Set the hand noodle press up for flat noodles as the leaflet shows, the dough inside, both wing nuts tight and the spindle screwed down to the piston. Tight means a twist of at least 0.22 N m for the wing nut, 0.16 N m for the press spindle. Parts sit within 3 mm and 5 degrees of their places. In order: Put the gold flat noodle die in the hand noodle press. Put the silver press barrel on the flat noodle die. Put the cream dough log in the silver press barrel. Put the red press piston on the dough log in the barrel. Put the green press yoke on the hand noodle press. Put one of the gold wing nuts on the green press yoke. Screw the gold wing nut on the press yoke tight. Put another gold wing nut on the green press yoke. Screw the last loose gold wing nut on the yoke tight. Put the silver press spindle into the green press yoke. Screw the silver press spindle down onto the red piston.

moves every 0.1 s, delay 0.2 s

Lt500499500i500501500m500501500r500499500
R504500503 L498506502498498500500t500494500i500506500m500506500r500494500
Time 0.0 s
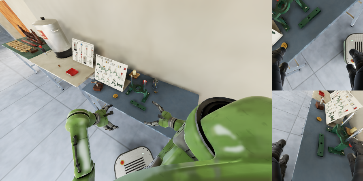C552 R528652313438552559541457581126t518426647i518574647m482574647r482426647e509632226 L460650306529587540532531410126t518574647i518426647m482426647r482574647e450635216 E481552

R509500508 L495516505495496501500t500488500i500512500m500512500r500488500
R516500514 L491528510492493502500t500489500i500512500m500512500r500488500
R522500520 L488538513489490502500t500491500i500511500m500511500r500489500
R526500524 L485545514487488503500t500494500i500511500m500511500r500489500
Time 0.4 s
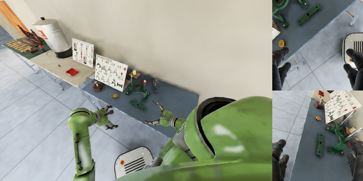C552 R530652315438552559541457581126t518426647i518574647m482574647r482426647e511633228 L459654307527589537535527410114t518565647i518435647m482435647r482565647e450636217 E481552

R528500525e530516527 L484549512487487504500t500495500i500511500m500511500r500489500
R528499525e530515527 L483551508489488504500t500495500i500511500m500511500r500489500e499505510
R528499524e518508516 L483552504490488504500t500493500i500511500m500511500r500489500e499510511
R527499524e529508526 L483552502490488505500t500492500i500511500m500511500r500489500e499507506
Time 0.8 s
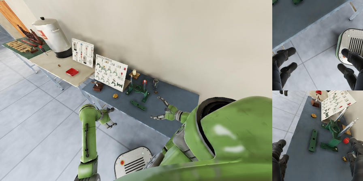C552 R540652324438552559541458581126t518426647i518574647m482574647r482426647e522638237 L452673312518595524549512414092t518556647i518448647m482448647r482552647e449637224 E481552

R527499523e518507516 L483551503490487506500t500491500i500512500m500512500r500488500e498511515
R528499524 L483551504489487506500t500491500i500505500m500505500r500495500
R528499524 L483549507490487506500t500491500i500505500m500505500r500495500
R528500525 L485544506492489506500t500492500i500504500m500504500r500496500
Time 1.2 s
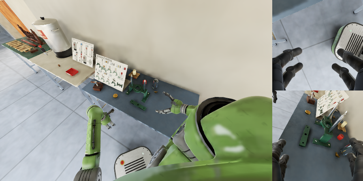C552 R552652334438552559541457580126t518426647i518574647m482574647r482426647e534642247 L445694313509599511562503422069t518547647i518461647m482461647r482539647e448640229 E481552

R527500524 L489534505494492505500t500500499i500502500m500502500r500498500
R527499523 L493521503497495503500t500492498i500515497m500515497r500485497
R527498523 L497509500499497502500t500497500i500501500m500501500r500499500
R527498523 Lt500495500i500499500m500499500r500501500
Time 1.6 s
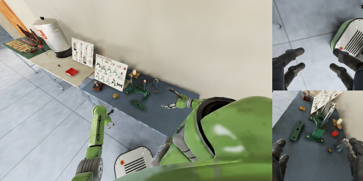C552 R563652344438552558541458581126t518426647i518574647m482574647r482426647e546641257 L439711315501600500573499431059t518540646i518465647m482465647r482535647e447642238 E481552

R526498524 Lt500499501
R521496526501500495500
R513493528503500490500
R502486531505499483500
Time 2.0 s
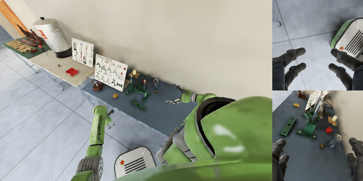C552 R574651355438552558541458581126t518426647i518574647m482574647r482426647e557640267 L439712316500600500574500433051t518534646i518467646m482467646r482533646e447643239 E481552

R492480533505497476500
R485474530505495471500t500506500i500494500m500494500r500506500
R480470524505494470500t500512500i500489500m500489500r500511500
R478468516504493470500t500511500i500489500m500489500r500511500
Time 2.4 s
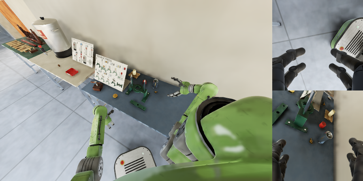C552 R575646368451564559524445580126t518426647i518574647m482574647r482426647e561637275 L438712315500600500574500433052t518534647i518466646m482466646r482534646e447643239 E481552

R476467510502493470500t500509499i500489499m500489499r500511499
R474466504501492470500t500506500i500489500m500489500r500511500
R472466499499491470500t500505500i500489500m500489500r500511500
R470467494497490471500t500506500i500488500m500488500r500512500e480487522 Le500499501
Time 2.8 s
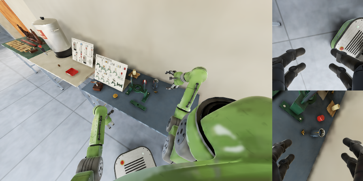C552 R567634375475578558491439578103t518440647i518559647m482559647r482441647e558634283 L439712315500600500574500433052t518534647i518466646m482466646r482534646e447643239 E481552

R468468489495490473500t500507500i500489500m500489500r500511500e477482516 Le500499502
R472473488495491477500t500508500i500489500m500489500r500511500e477478507 Le500501501
R477478489495492482500t500508500i500489500m500489500r500511500e480477500 Le500502501
R486487492496495488500t500508500i500495500m500495500r500505500e487485499 Le500503500
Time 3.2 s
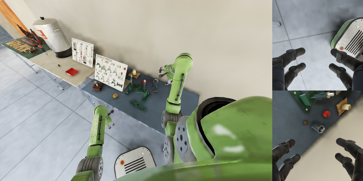C552 R556622372501585552457453577081t518448647i518545647m482545647r482455647e549628290 L439713315500600499574500433052t518534647i518466646m482466646r482534646e447643239 E481552

R494494496t500509500i500495500m500495500r500505500
Rt500509500
Rt500502500i500493499m500493499r500507499
R500499499t500512498i500479495m500479495r500521495
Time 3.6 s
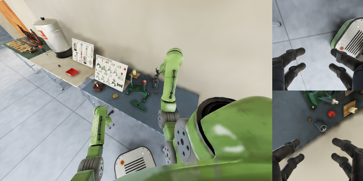C552 R552618370510587549447464576063t518458647i518538647m482538647r482462647e544622290 L439713316500600500574500432052t518534647i518466646m482466646r482534646e448645239 E481552

Rt500502500i500497500m500497500r500503500
Rt500501500i500506501m500506501r500494501
Rt500497501
hold
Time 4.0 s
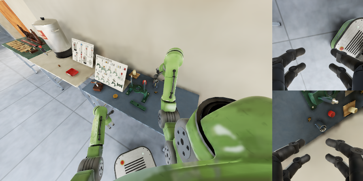C552 R551618370510587549447463576044t518466646i518526645m482526645r482474645e544622290 L439713315500600500574500433052t518534647i518466646m482466646r482534646e447645239 E481552

L500499499
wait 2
R499498499 L500499499
R499494499 L500494499e500492500
R500486499e500488501 L500486499e500484500
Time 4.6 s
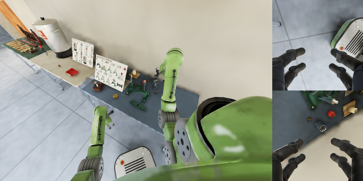C552 R551618370510587549447463576056t518464647i518536647m482536647r482464647e544622290 L439713315500600500574500433052t518534647i518466646m482466646r482534646e447645239 E481552

R500477498e500479500 L499478499e500476501
R500472498e500473500 L500473499e500473501
R500470498e500471500 L500470499e500473501
R500471498e500472501 L500471499e500475500
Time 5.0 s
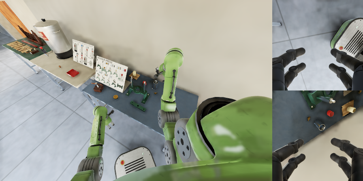C552 R551618370510587549447463576056t518464647i518536647m482536647r482464647e544622290 L439713315500600500574500433052t518534647i518466646m482466646r482534646e447644239 E481552

R500474499e500475501 L499474499e500476501
R500480499e500480500 L500480499e500476501
R500488499 L500489499e500484501
hold
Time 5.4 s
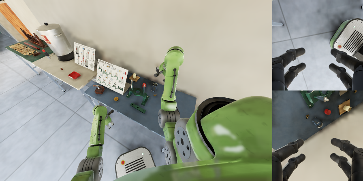C552 R551616370510587549447463576056t518464647i518536647m482536647r482464647e544621290 L439712315500600500574500432052t518534647i518466646m482466646r482534646e447644239 E481552

hold
hold
hold
hold
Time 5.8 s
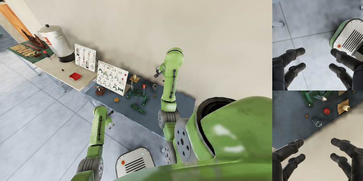C552 R551618370510587549447463576056t518464647i518536647m482536647r482464647e544622290 L439713315500600500574500433052t518534647i518466646m482466646r482534646e447644239 E481552

B505499498
B514498495
B525497492
B533496489
B541495486
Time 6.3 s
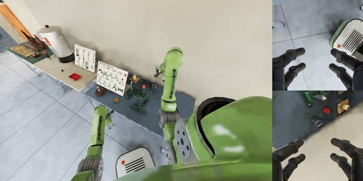C552 R551617371510587549447463576056t518464647i518536647m482536647r482464647e544622292 L439713316500600500574500433052t518534647i518466646m482466646r482534646e447644241 E481552

B548494483
B552493482
B555492481
B556492480
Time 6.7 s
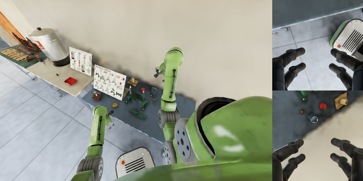C552 R551617371510587549447463576056t518464647i518536647m482536647r482464647e544622291 L439713316500600500574500433052t518534647i518466646m482466646r482534646e447644240 E481552

B555493480
B552493482
B548494484
B542495486
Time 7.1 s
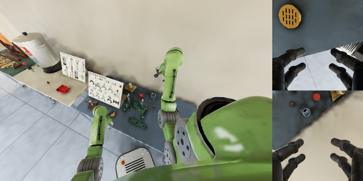C552 R551617370510587549447463576056t518464647i518536647m482536647r482464647e544622290 L439713315500600500574500433052t518534647i518466646m482466646r482534646e447643239 E481552

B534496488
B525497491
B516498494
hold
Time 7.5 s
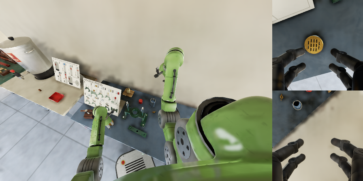C552 R552618369510587548447464577056t518464647i518536647m482536647r482464647e544622288 L439713314500600499574500433052t518534647i518466646m482466646r482534646e448643237 E481552

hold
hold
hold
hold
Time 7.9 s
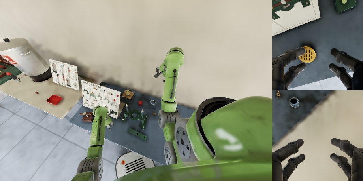C552 R552617369510587549447463576056t518464647i518536647m482536647r482464647e544622289 L439713314500600500574500433052t518534647i518466646m482466646r482534646e448643237 E481552

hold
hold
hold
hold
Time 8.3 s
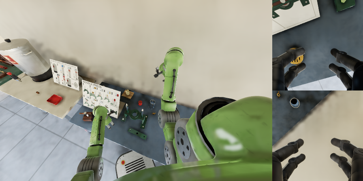C552 R551617371510587549447463576056t518464647i518536647m482536647r482464647e544622291 L439713316500600500574500433052t518534647i518466646m482466646r482534646e447644239 E481552

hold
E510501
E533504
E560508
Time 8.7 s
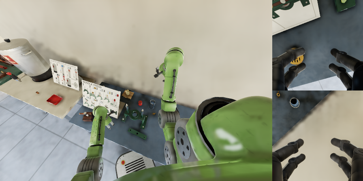C552 R552617370510587549447463576056t518464647i518536647m482536647r482464647e544622290 L439713315500600500574500433052t518534647i518466646m482466646r482534646e447644239 E481552

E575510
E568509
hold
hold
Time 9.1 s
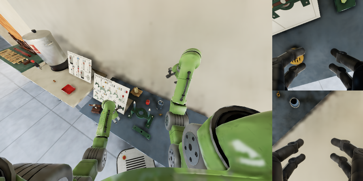C554 R577617359519587546462463585056t518464647i518536647m482536647r482464647e555621281 L456712325500600500560500420052t518534647i518466646m482466646r482534646e450643248 E491553

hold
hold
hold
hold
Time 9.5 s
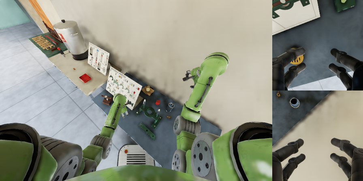C555 R596616346525587543475463590056t518464647i518536647m482536647r482464647e562621273 L471712331500600500547500412052t518534647i518466646m482466646r482534646e454643256 E500554

hold
L495499503500497500500
L490499508500493500500
L485499513500488500500
L483499515500486500500
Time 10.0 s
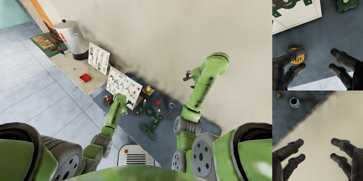C555 R596616346526587543475463590056t518464647i518536647m482536647r482464647e562621273 L470712332500600500550500413052t518534647i518466646m482466646r482534646e454642257 E500554

L483499517501485500500
L485499517501485500500
L487498515500487500500
L490498512500490500500
